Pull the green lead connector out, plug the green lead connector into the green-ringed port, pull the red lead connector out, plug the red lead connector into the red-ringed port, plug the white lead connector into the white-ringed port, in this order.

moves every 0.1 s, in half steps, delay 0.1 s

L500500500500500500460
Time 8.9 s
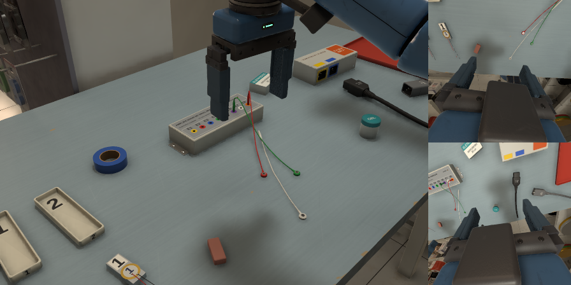C535 R574557473500600500581500559094e629521420 L519576380500600500581500559094e574537326

L501504509501500502460
L499508523505498504460
L498516543510496508500
L497526566515496511460
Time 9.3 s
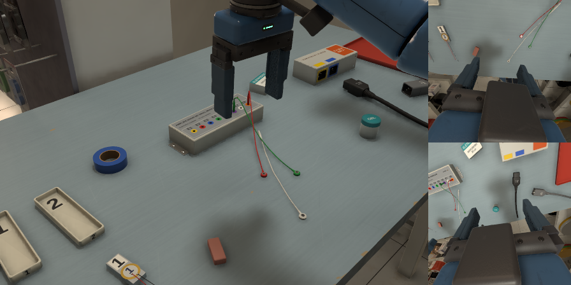C535 R573557473500600500581500559094e629521420 L518577383498600502580500560074e574537326

L497534580518496515460
L497536590521496517461
L496536596523494518500
L496536596523494518500
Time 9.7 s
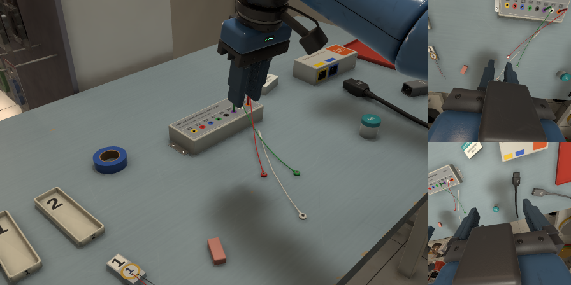C535 R573557473500600500581500559094e629521420 L518585401486598515578501562017e573537328

L496538596523494518500
L495538594521494517500
L496538593520496515500
L496536596520496515500
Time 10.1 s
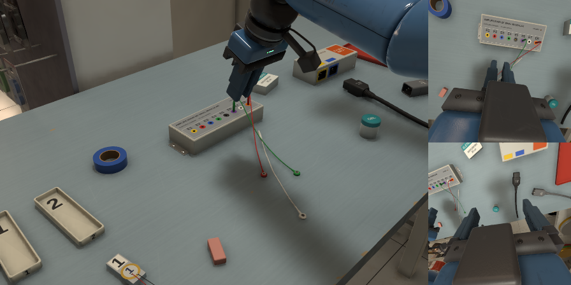C535 R573557473500600500581500559094e629521420 L516594422473592529575501566014e571536334

L497534590519496513500
L497532583514496510500
L499526564510498508500
L499516544506500505500
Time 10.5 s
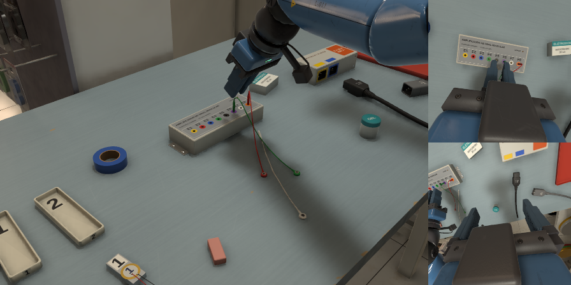C535 R573557473500600500581500559094e629521420 L516601441464585538573500568014e568533346

L499508523
L499500508
hold
hold
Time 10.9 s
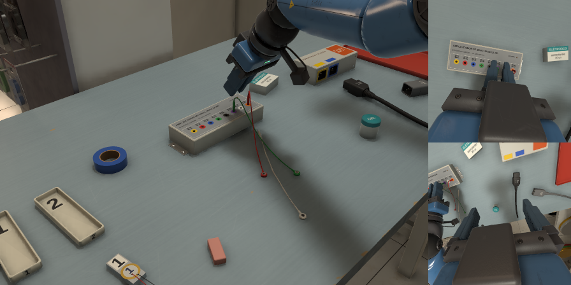C535 R573557473500600500581500559094e629521420 L515603445463584539573500568014e566531351

L500502500
L500512500
L500522500
L500528500
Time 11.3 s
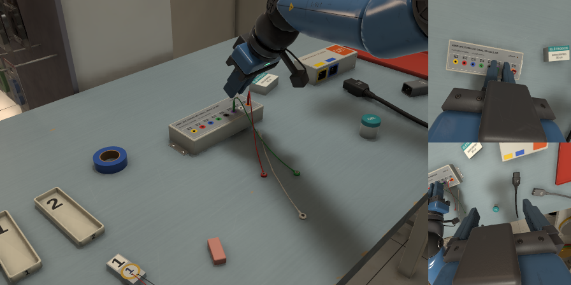C535 R573557473500600500581500559094e629521420 L515605445463584539573500568014e566531352

L500530500
L500530497
L500524497
L500512500
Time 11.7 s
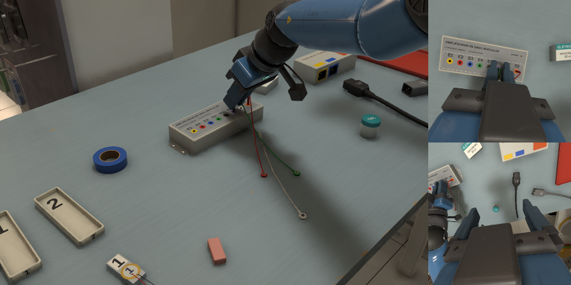C535 R573557473500600500581500559094e629521420 L515612445463584539573500568014e565530354

hold
L502500499
L502500499500500500486
hold
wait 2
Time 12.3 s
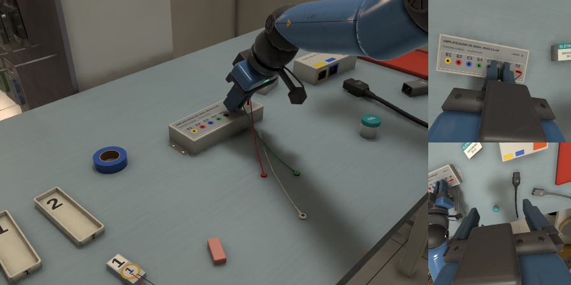C535 R573557473500600500581500559094e629521420 L515613445463584539573500568014e565530355

hold
hold
hold
hold
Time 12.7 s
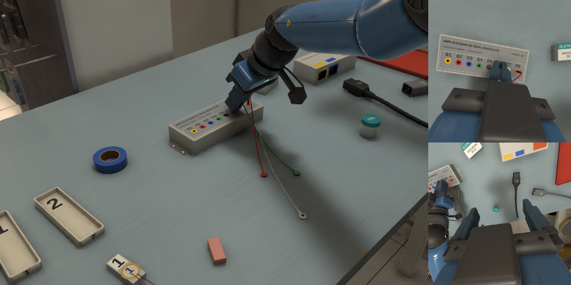C535 R573557473500600500581500559094e629521420 L515613445463584539573500568004e565530355

L500494500
L500490500
R502498499 L500480500
L500470500
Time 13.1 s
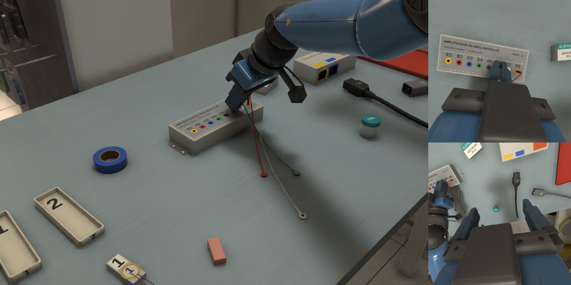C535 R573557473500600500581500559094e629521420 L515612445463584539573500568004e565530355

L502468499
L497470495
L480470482
L464476469
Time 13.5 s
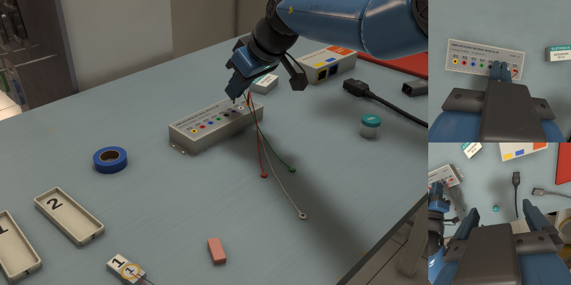C535 R574557473500600500581500559094e629521420 L515605444463584540573500568004e566531352

L463498468
L469518470
L483526483
L495526496
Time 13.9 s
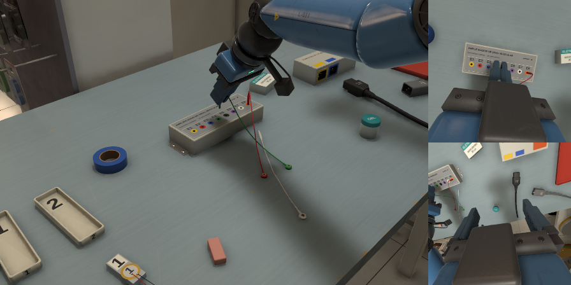C535 R573557473500600500581500559094e629521420 L507606438463584539573500568004e565532347

L500516500
hold
hold
hold
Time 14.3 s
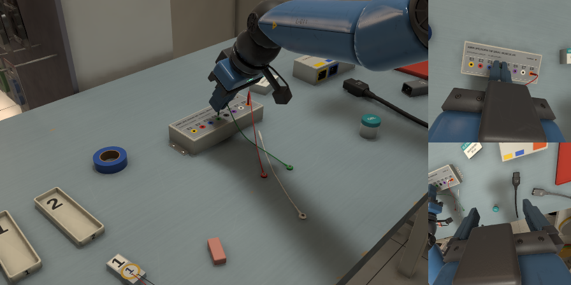C535 R574557473500600500581500559094e629521420 L507609438463584539573500568004e564532348

hold
hold
hold
hold
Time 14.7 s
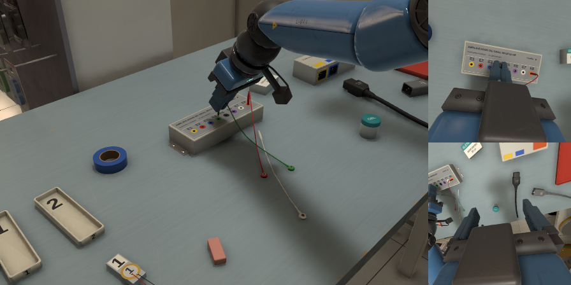C535 R574557473500600500581500559094e629521420 L507608438463584539573500568004e564532348

hold
L500502500
L500506500
L500508500
L500508500
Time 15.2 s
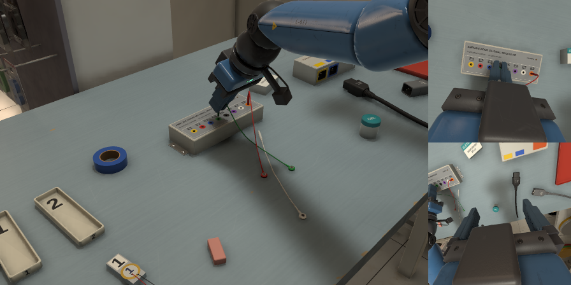C535 R574557473500600500581500559094e629521420 L507609438463584539573500568004e564532348

L502508499
L502508499
L502506499
L500508500
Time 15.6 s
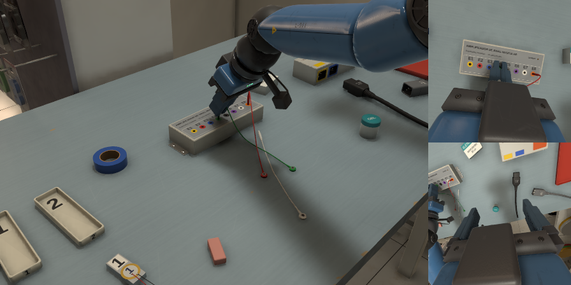C535 R574557473500600500581500559094e629521420 L507611438463584539573500568004e564532349

L500510500
L502514499
L502516499
L500518497
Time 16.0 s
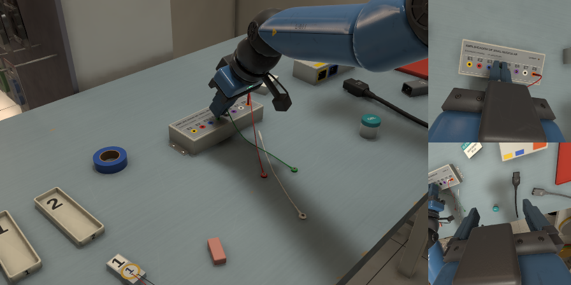C535 R574557473500600500581500559094e629521420 L507612438462584540573500568004e564531350

L500516497
hold
hold
hold
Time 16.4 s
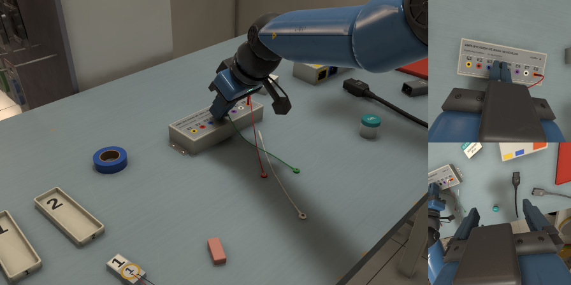C535 R574557473500600500581500559094e629521420 L507613438462583540573500568004e563531350

hold
L502504499
L502500499499498498510
hold
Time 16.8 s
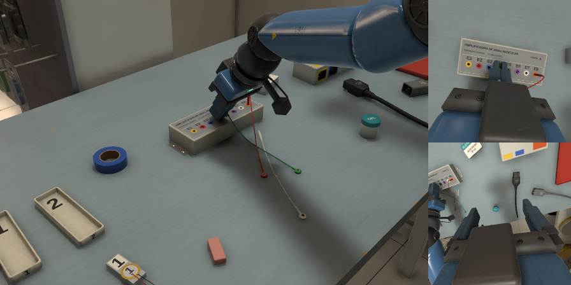C535 R574557473500600500581500559094e629521420 L507613438462584540573500568004e563531350

hold
hold
hold
hold
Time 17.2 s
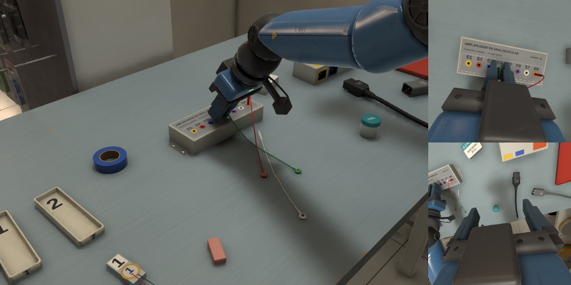C535 R574557473500600500581500559094e629521420 L508614438463584539572500569014e563531350

hold
hold
L500484500
L500464500500502500500
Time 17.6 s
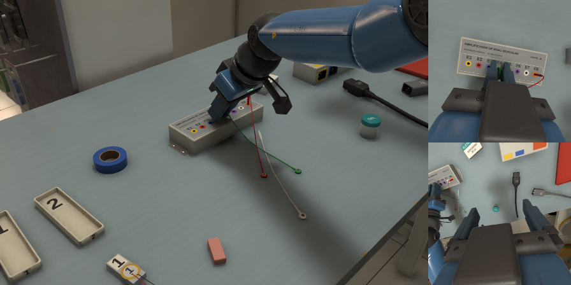C535 R574557473500600500581500559094e629521420 L508613438463584539572500569014e563531350

L504448502500504500500
L510440508500508500500
L523454523500518500500
L537480535500528500500
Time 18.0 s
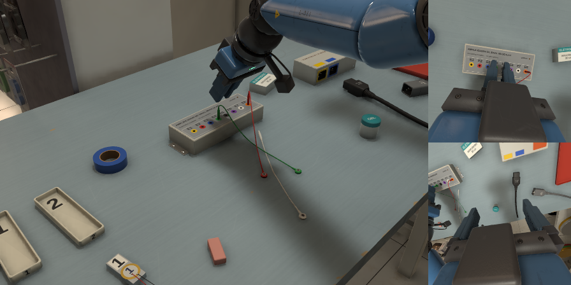C535 R574557473500600500581500559094e629521420 L509602439465584541576500565014e565533346

L543494541500534500500
L544498542500536500500
L542500539500534500500
L538504534500530500500
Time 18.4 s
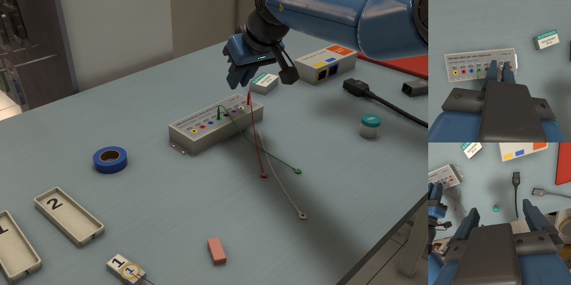C535 R574557473500600500581500559094e629521420 L518600448476584549590500544014e566532349

L530518523500522500500
L519530516502514499500
L509538509
L503540500500502500500
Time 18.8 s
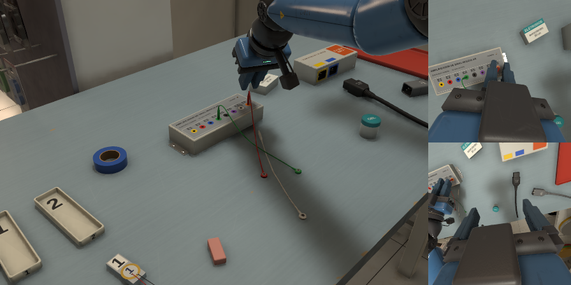C535 R574557473500600500581500559094e629521420 L524605453484584552595500530014e564530353

L502536499
L500530497
L500514500
hold
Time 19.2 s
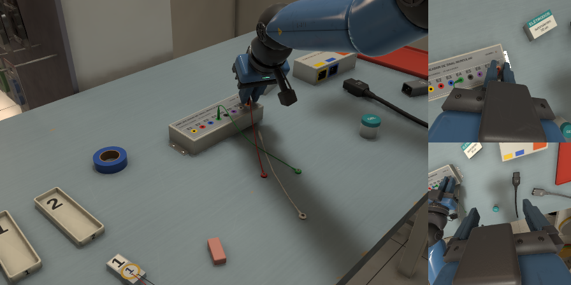C535 R574557473500600500581500559094e629521420 L524613453484584552595500530014e563529357

hold
L500500497500500500486
hold
L500500500
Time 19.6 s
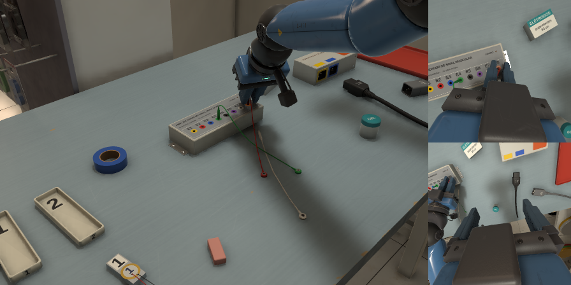C535 R574557473500600500581500559094e629521420 L524613453484584552595500530014e563528357

hold
hold
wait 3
L500494500
L500488500
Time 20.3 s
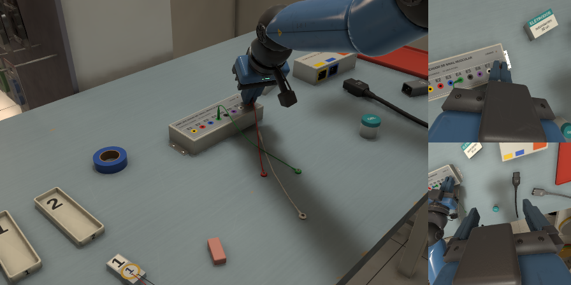C535 R574557473500600500581500559094e629521420 L524613453484584552595500530004e563528357

L500480500
L500472500
L500468500
L498466497
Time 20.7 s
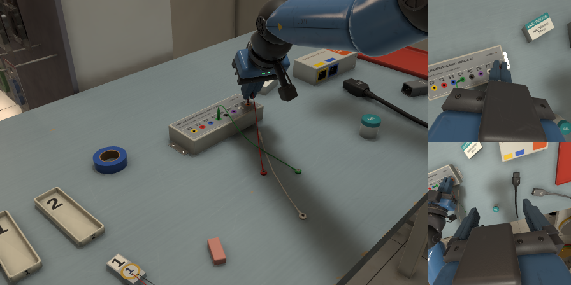C535 R574557473500600500581500559094e629521420 L524609453484584552595500530004e564529355

L488460486500494500500
L473456475500486500500
L454470459500476500500
L441486446500468500500
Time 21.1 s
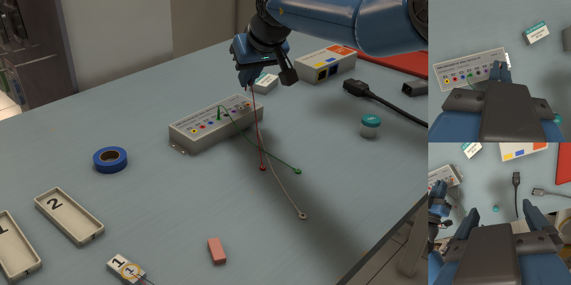C535 R574557473500600500581500559094e629521420 L521601450481584551594500535004e565531350

L436498440500464500500
L435500438500466500500
L439504445498468501500
L449512455498472501500
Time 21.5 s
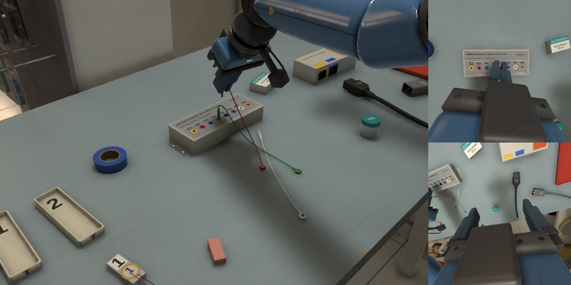C535 R574557473500600500581500559094e629521420 L508599438470584545582499557004e565533344

L467526470501482502500
L483538483501490502500
L494538492
L499530498
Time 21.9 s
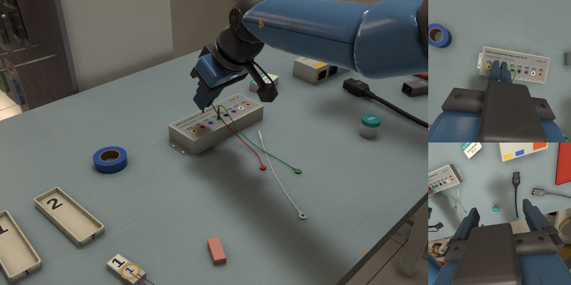C535 R574557473500600500581500559094e629521420 L500604430463584540573500568004e564534343

L500518500
hold
hold
hold
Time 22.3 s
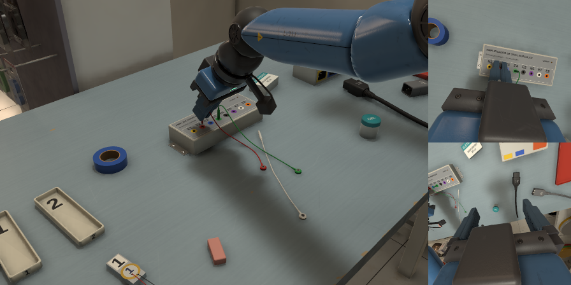C535 R574557473500600500581500559094e629521420 L499609430462584540573500569004e563533344

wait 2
L500502500
L500506500
L500508500
L500508500
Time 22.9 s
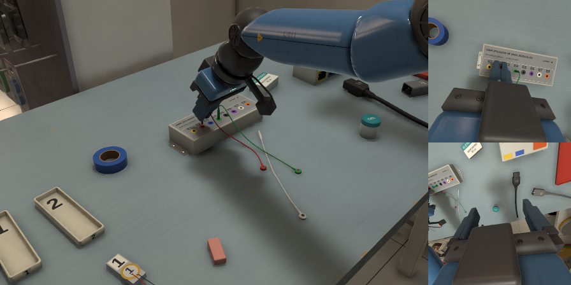C535 R574557473500600500581500559094e629521420 L499609430462584540573500569004e563533344

L502508499
L502506499
L502506499
L500508500
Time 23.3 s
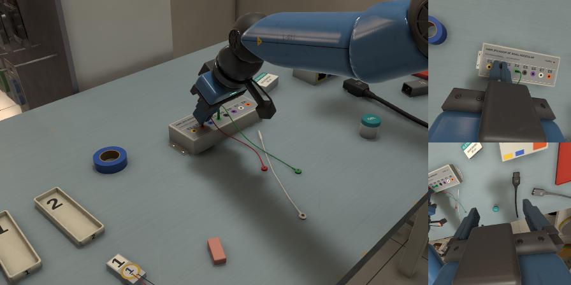C535 R574557473500600500581500559094e629521420 L500611430462584540573500569004e563533345

L500512500499500498500
L502514499
L502516499
L502518499
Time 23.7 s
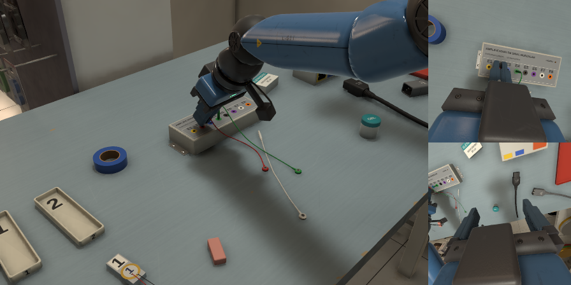C535 R574557473500600500581500559094e629521420 L500612430462584540573500569004e562532346

L502516499
hold
hold
L502506499
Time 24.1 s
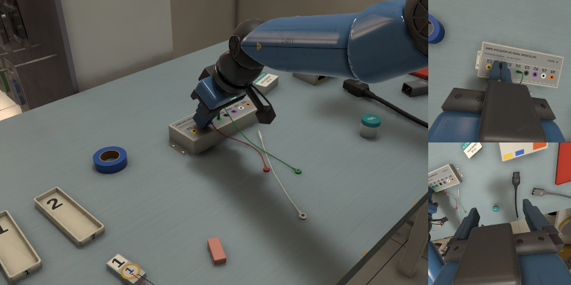C535 R574557473500600500581500559094e629521420 L499613430462583540573500569004e562532346

L502502499499500498510
R498500501 L502500499
hold
hold
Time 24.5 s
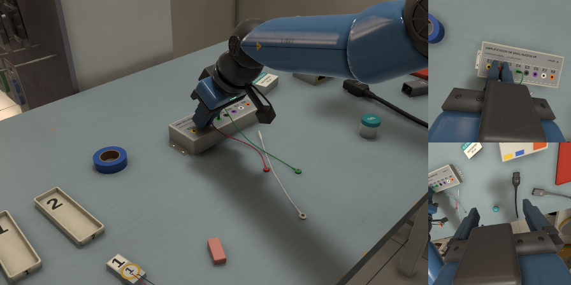C535 R573557473500600500581500559094e629521420 L500614430463584540573500569014e562532346

L500498500
hold
hold
L500484500
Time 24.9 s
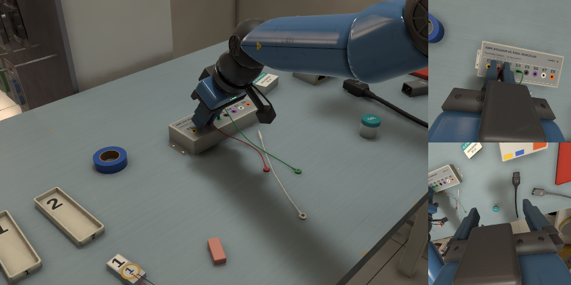C535 R574557473500600500581500559094e629521420 L500613430463584540573500569014e562532346

L500466500
L503448500
L504440499505494497500
L514446502515480487500
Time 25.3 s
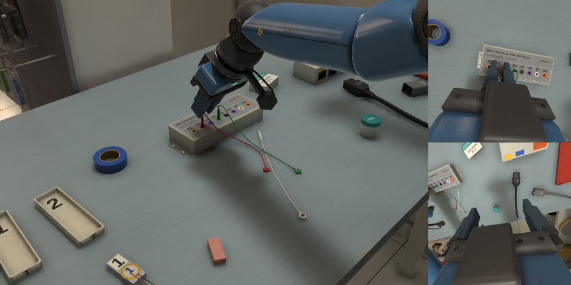C535 R573557473500600500581500559094e629521420 L500605430463584540572499569014e564533343

L524462503526468477500
L529472507529460472500
L529478507533456470500
L529478507534456469500
